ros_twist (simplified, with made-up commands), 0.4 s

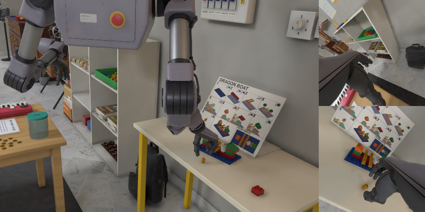R 148 -366 53, 0 0 -100, 58 -81 0, 44, tips 15 17 124, 23 76 125, 5 76 125, -11 40 66, -27 38 59. L 487 386 218, 0 0 -100, -100 0 0, 96, tips 15 12 123, 26 -105 124, 5 -106 125, -16 -106 122, -40 -102 103. Base. Camera -952 -258 647, 94 8 -34, 10 -99 5

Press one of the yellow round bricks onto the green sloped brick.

right_twist: {linear: {x: 0.001, y: 0.000, z: -0.029}, angular: {x: 0.00, y: 0.00, z: 0.00}}
right_gripper: {position: 0.031}
right_thumb: {thumb_x: 0.000, thumb_y: 0.019, thumb_z: 0.000}
right_index: {index_x: -0.002, index_y: -0.019, index_z: 0.000}
right_middle: {middle_x: 0.000, middle_y: -0.019, middle_z: 0.000}
right_ring: {ring_x: 0.000, ring_y: 0.000, ring_z: 0.000}
right_little: {little_x: 0.000, little_y: 0.000, little_z: 0.000}
left_twist: {linear: {x: 0.000, y: 0.000, z: 0.000}, angular: {x: 0.00, y: 0.00, z: 0.00}}
left_gripper: {position: 0.096}
left_thumb: {thumb_x: 0.000, thumb_y: 0.000, thumb_z: 0.000}
left_index: {index_x: 0.000, index_y: 0.000, index_z: 0.000}
left_middle: {middle_x: 0.000, middle_y: 0.000, middle_z: 0.000}
left_ring: {ring_x: 0.000, ring_y: 0.000, ring_z: 0.000}
left_little: {little_x: 0.000, little_y: 0.000, little_z: 0.000}
cmd_vel: {linear: {x: 0.000, y: 0.000}, angular: {z: 0.000}}
